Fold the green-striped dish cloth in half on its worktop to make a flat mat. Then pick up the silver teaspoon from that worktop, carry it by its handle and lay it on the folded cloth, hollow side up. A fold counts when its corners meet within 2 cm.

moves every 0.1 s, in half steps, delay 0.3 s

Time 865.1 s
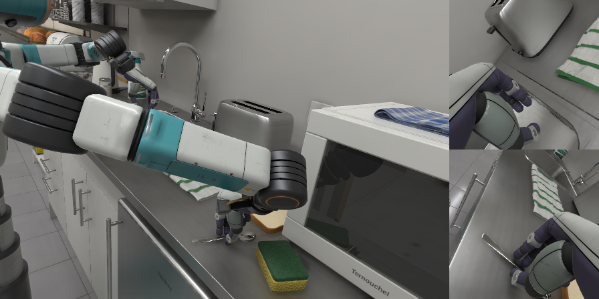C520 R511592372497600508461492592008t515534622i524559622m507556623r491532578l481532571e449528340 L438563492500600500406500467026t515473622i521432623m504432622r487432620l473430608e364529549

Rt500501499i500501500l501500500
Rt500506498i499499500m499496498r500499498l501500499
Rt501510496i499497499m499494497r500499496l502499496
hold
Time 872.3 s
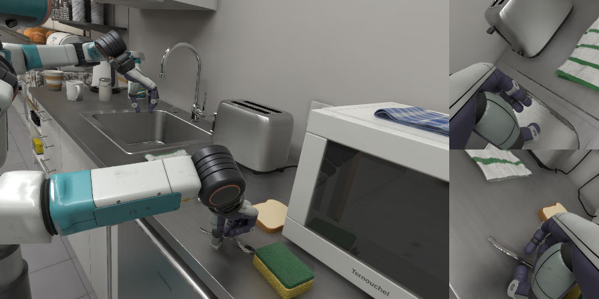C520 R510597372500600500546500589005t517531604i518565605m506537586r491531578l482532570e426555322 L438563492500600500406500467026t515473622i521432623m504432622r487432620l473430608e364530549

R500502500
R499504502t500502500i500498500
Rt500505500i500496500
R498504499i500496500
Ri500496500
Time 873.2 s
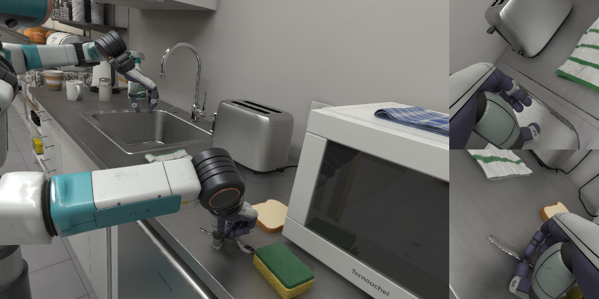C520 R510597372500600500546500589000t517536604i519560604m506537586r491531578l482532570e426555322 L438563492500600500406500467026t515473622i521432623m504432622r487432620l473430608e364530549

Rt500503500i501496499
Rt500500499i500499500
Rt500502498i500497498m500498497r500499497l501500498
Rm500498496r500499496l501499496
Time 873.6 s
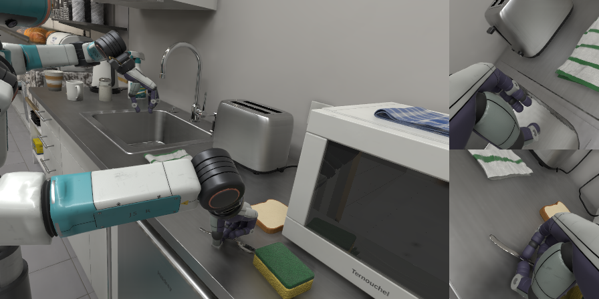C520 R510597372500600500546500589000t517538604i520556603m506537586r491531578l482532570e426555322 L438563492500600500406500467026t515473622i521432623m504432622r487432620l473430608e364530549

Rt501504498i501496498m500498496r500499496l502499496
Rt501503499m500498496r500499496l502499496
Rm500498496r500499496l501499496
Rm500499496r500499496l501499496
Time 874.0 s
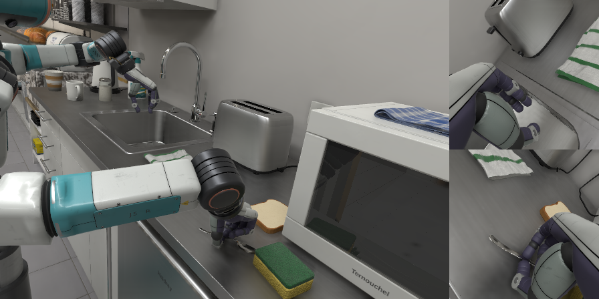C520 R510598372500600500546500589000t517538603i519555603m507535583r492530575l483531567e426556322 L438563492500600500406500467026t515473622i521432623m504432622r487432620l473430608e364530549

Rm500499496r500499496l501500497
R500498500m500499496r500499496l501500498
R500492500m500499496r500499496l500501498
R498486499
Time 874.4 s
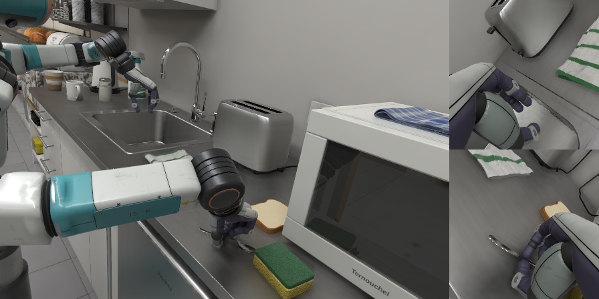C520 R510598372500600500546500589000t518538603i520555603m507533578r492529571l484530562e426555322 L438563492500600500406500467026t515473622i521432623m504432622r487432620l473430608e364530549

R497480501t500504498i500496498m500500497r500500497
R497480501t500504499r500500497
R498480504
R498482505t500503499i500497499l501500500
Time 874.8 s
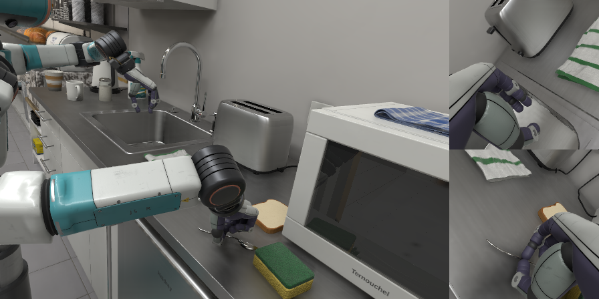C520 R510595372500600500546500589000t518539603i520553602m507532574r492528568l483531559e426555322 L438563492500600500406500467026t515473622i521432623m504432622r487432620l473430608e364530549

R497488503r500501498
hold
Ri501497498r500501498
Rt501503499r499500497
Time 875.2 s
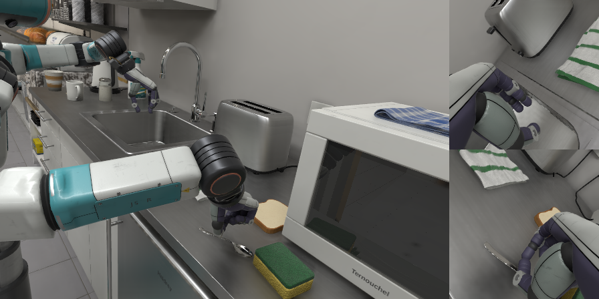C520 R510592373500600500546500589000t518541603i520552602m507532573r492529567l483531559e426555322 L438563492500600500406500467026t515473622i521432623m504432622r487432620l473430608e364530549

hold
Rt500502500i500499499m500500501r499500499l500500502
Rm500501503r500500501l500500503
Rm500501504r500501502l500500504
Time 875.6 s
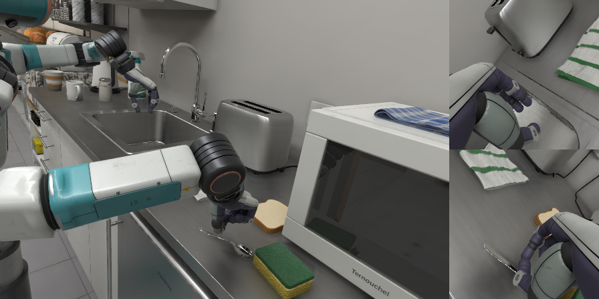C520 R510592373500600500546500589000t518541603i521552602m507532573r492529566l483531558e426555322 L438563492500600500406500467026t515473622i521432623m504432622r487432620l473430608e364530549

Ri500498499r500501502l501500504
Rt500501499m500500503
R502500496500504500500t500498500i499502500m500501503r500500503l500500504
R503502493500506500500t500493501i499508502m500501506r500500505l500501506
